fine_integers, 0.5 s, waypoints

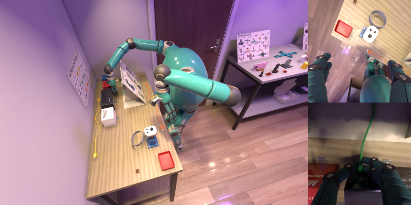R 563 -117 47, 0 0 -100, -20 98 0, 6, tips 0 -11 145, 12 12 147, -12 12 146. L 222 439 295, 0 0 -100, 53 -85 0, 126, tips 0 75 145, 12 -74 147, -12 -74 147. Base. Camera 309 925 837, -7 -72 -69, -99 15 -7
56288,-11694,4678,3115,-31257,-71,551,0,-1050,14500,1151,1234,14652,-1152,1188,14648,22206,43946,29545,30167,8647,20,12610,0,7514,14545,1151,-7403,14656,-1152,-7404,14655,0,0,0

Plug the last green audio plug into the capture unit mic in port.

56798,-11703,4858,3097,-31393,-120,0,0,377,13853,1151,-100,14144,-1152,9,14192,22491,43960,29483,30172,8649,-21,12610,0,7514,14545,1151,-7403,14656,-1152,-7404,14655,40,3,5
